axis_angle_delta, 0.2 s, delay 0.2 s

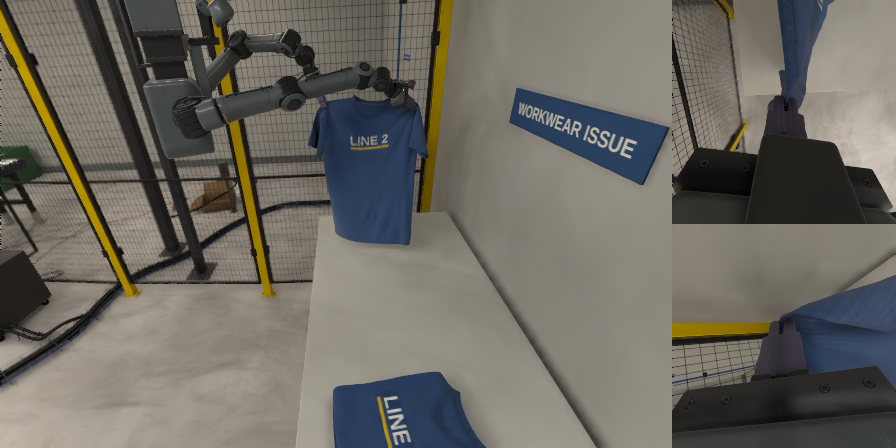R 902 -258 1460, 82 10 -56, -41 -58 -71, 3. L 585 -27 1467, 28 -20 -94, -57 -82 0, 3. Base. Camera 75 -1453 1713, 31 81 -49, 93 -38 -5

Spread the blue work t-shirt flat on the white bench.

right position: 0.0 0.0 0.0; rotation: -0.17 -0.96 0.22 0.2; gripper: 0.0
left position: 0.0 0.0 0.0; rotation: 0.86 0.06 -0.51 0.1; gripper: 0.0
base: 0.0 0.0 9.7
